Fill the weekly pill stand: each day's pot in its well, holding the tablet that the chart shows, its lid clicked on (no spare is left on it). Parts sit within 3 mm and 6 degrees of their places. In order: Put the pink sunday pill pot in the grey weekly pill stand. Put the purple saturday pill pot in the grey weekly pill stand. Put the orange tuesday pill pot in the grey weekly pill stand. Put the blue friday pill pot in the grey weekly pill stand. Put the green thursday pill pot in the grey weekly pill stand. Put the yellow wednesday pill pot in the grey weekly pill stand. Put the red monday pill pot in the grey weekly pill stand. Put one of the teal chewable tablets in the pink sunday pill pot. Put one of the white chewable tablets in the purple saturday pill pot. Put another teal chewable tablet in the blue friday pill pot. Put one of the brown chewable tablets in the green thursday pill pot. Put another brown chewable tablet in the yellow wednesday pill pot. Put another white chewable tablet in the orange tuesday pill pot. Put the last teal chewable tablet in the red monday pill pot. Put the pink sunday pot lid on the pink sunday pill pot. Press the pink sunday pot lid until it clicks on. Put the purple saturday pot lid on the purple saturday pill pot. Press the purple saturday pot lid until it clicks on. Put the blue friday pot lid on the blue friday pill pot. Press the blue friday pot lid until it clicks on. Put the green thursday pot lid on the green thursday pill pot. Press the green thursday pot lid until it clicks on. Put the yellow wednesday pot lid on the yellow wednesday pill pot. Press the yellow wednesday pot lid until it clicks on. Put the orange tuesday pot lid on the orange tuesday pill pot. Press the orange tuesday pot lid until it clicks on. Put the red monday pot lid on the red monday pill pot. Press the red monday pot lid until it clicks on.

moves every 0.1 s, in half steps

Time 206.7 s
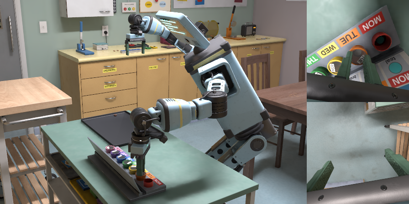C517 R474597820500600499420499441110e537572851 L491666553499600500477500403024e563606582

L500530500
L500532500
hold
hold
L500512500
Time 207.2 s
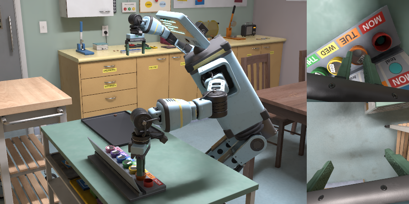C517 R474597820500600499420499441110e537572851 L491666553499600500477499403024e563606582

L501492504
L498478526
L497466551
L496472581
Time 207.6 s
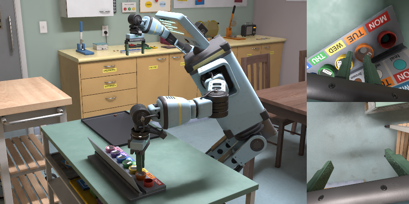C517 R473597819500600500420500441110e537572851 L490662559500600500477500403024e565605581

L495484601500500500531
L494494609
L494494612
L494494612
